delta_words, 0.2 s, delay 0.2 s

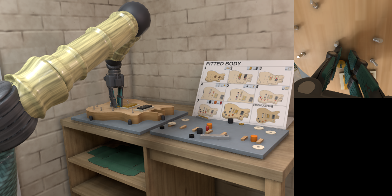R -175 298 1409, -1 100 0, 89 1 46, 19. Camera 1257, -1 20 98, 100 6 0

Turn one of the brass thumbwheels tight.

R right 12 cw 52 tipright 1 close 3
